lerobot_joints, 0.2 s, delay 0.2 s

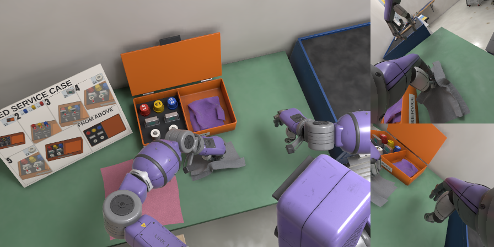R joints 98 67 -91 137 44 -77 79, 416 -199 143, 1 0 -100, 100 -5 1, 45, tips 15 17 124, 23 77 125, 6 77 125, -10 40 66. L joints 102 35 -107 92 118 -44 -59, 445 33 56, 0 -1 -100, 14 99 -1, 0, tips 15 -42 122, 21 -54 125, 4 -51 124, -13 -48 122. Torso joints 493. Base. Camera 69 255 1300, 39 -13 -91, -38 -93 -3
{"right_j1.pos": 98.1, "right_j2.pos": 67.4, "right_j3.pos": -91.0, "right_j4.pos": 137.3, "right_j5.pos": 43.6, "right_j6.pos": -76.5, "right_j7.pos": 78.6, "right_grip.pos": 47, "right_thumb_x.pos": 15.2, "right_thumb_y.pos": 16.9, "right_thumb_z.pos": 124.0, "right_index_x.pos": 23.5, "right_index_y.pos": 77.1, "right_index_z.pos": 125.2, "right_middle_x.pos": 6.3, "right_middle_y.pos": 77.1, "right_middle_z.pos": 125.3, "right_ring_x.pos": -9.9, "right_ring_y.pos": 40.5, "right_ring_z.pos": 66.1, "left_j1.pos": 102.3, "left_j2.pos": 35.3, "left_j3.pos": -107.5, "left_j4.pos": 92.1, "left_j5.pos": 118.4, "left_j6.pos": -44.5, "left_j7.pos": -58.5, "left_grip.pos": 0, "left_thumb_x.pos": 15.0, "left_thumb_y.pos": -41.8, "left_thumb_z.pos": 122.4, "left_index_x.pos": 20.7, "left_index_y.pos": -54.4, "left_index_z.pos": 125.1, "left_middle_x.pos": 3.8, "left_middle_y.pos": -51.5, "left_middle_z.pos": 123.8, "left_ring_x.pos": -12.8, "left_ring_y.pos": -48.5, "left_ring_z.pos": 121.9, "t1.pos": 493.3, "forward.pos": 0.0, "left.pos": 0.0, "turn_left.pos": 0.0}

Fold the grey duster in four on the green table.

{"right_j1.pos": 98.1, "right_j2.pos": 67.4, "right_j3.pos": -91.0, "right_j4.pos": 137.3, "right_j5.pos": 43.6, "right_j6.pos": -76.5, "right_j7.pos": 78.7, "right_grip.pos": 47, "right_thumb_x.pos": 15.3, "right_thumb_y.pos": 16.9, "right_thumb_z.pos": 124.0, "right_index_x.pos": 23.4, "right_index_y.pos": 76.8, "right_index_z.pos": 125.2, "right_middle_x.pos": 6.3, "right_middle_y.pos": 76.8, "right_middle_z.pos": 125.2, "right_ring_x.pos": -9.8, "right_ring_y.pos": 40.5, "right_ring_z.pos": 66.2, "left_j1.pos": 103.1, "left_j2.pos": 35.5, "left_j3.pos": -107.1, "left_j4.pos": 92.6, "left_j5.pos": 118.6, "left_j6.pos": -45.1, "left_j7.pos": -57.9, "left_grip.pos": 0, "left_thumb_x.pos": 17.6, "left_thumb_y.pos": -57.7, "left_thumb_z.pos": 115.7, "left_index_x.pos": 20.3, "left_index_y.pos": -43.0, "left_index_z.pos": 120.9, "left_middle_x.pos": 4.5, "left_middle_y.pos": -48.8, "left_middle_z.pos": 122.7, "left_ring_x.pos": -12.8, "left_ring_y.pos": -48.4, "left_ring_z.pos": 121.9, "t1.pos": 493.3, "forward.pos": 0.1, "left.pos": -0.2, "turn_left.pos": 0.0}
